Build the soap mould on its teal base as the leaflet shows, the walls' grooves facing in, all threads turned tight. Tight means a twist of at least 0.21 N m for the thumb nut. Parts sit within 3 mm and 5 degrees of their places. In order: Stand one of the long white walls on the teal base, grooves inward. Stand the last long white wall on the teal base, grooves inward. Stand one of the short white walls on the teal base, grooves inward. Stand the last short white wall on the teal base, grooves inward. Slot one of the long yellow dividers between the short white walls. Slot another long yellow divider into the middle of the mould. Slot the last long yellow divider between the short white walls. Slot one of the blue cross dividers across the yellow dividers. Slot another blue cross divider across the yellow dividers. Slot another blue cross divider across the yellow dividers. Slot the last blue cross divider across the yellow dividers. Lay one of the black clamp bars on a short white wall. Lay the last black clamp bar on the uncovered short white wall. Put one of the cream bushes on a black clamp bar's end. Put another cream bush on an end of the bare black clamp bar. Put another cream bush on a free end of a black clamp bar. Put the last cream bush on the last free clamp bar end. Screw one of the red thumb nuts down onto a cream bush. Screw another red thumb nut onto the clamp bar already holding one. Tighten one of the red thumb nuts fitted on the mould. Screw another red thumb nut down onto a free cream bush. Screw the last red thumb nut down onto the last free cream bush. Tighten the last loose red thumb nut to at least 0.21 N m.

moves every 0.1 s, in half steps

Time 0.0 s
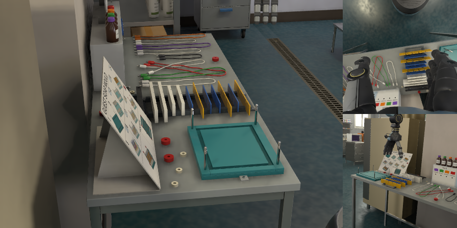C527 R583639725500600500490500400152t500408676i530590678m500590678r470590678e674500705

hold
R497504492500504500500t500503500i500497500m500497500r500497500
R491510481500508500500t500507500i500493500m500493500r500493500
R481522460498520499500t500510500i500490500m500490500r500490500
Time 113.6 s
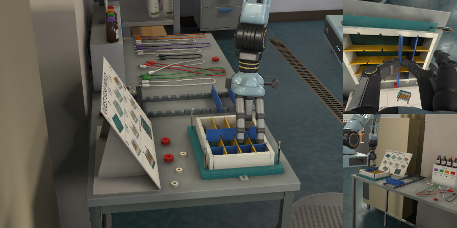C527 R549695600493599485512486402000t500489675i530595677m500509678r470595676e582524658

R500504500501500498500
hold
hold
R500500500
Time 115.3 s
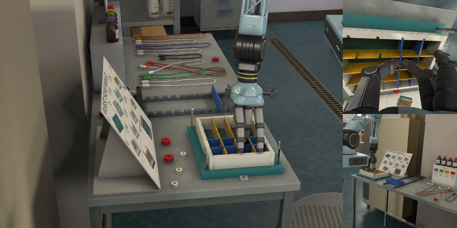C527 R549703600493598482513483402000t500489675i530595677m500509678r470595676e578530655

R500502500
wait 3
Rt500510496m500481491
R500500500t500500499m500499500
Rt500499500m500501500
R500500500
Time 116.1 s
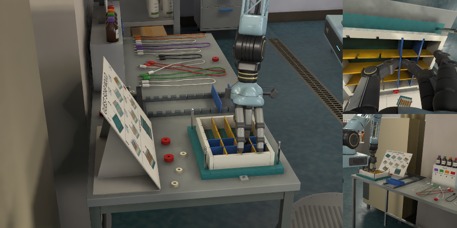C527 R549703600493598482513483402001t500487675i530595677m500511679r470595676e578530655

R500498500t500499500m500500499
hold
R500496500t500498500m500502500
R500494500t500498500m500502500
R499480502
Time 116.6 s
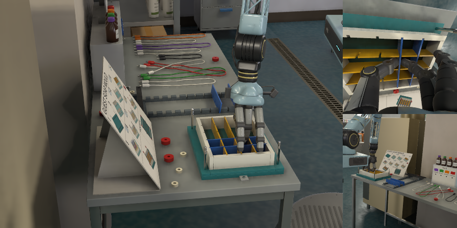C527 R549702600493598482513483402004t500485675i530595677m500513678r470595676e578529655

R499464506500504500500
R497444525500514500500i500515492m500501500r500514492
R496436551501528498500i500517491m500501500r500517491
R488448587499542497500i500517490r500517490
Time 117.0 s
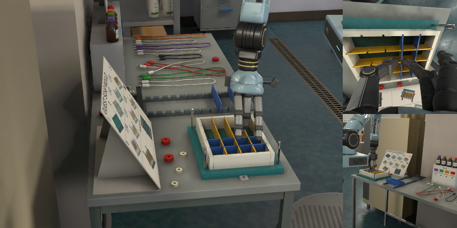C527 R549693605491598483504483402006t500484675i530606671m500514678r470605671e584522662

R484470614500552496500t500499501i500513490r500515490
R482488628500558496500i500510492r500513490
R482496628500560496500i500510491r500510492
R483500627500564496500i500507494
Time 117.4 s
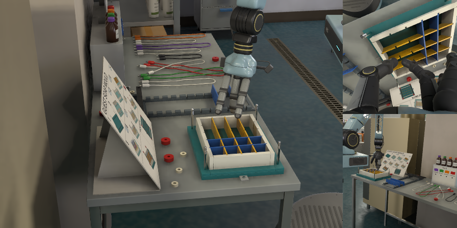C527 R546689629488598486466482408008t500483676i530620661m500514678r470622659e589515672

R483500622500568496500
R483500620500570496500
R483500620500570496500i500501499r500501499
R483500622499566497500
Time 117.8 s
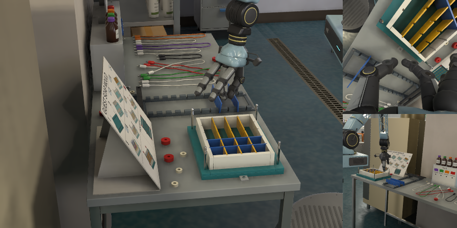C527 R543689653485599491426483434008t500483676i530624657m500514678r470624658e591513679

R481502626499562497500
R484508625499558497500
R484516619499556497500
R487528598498548499500
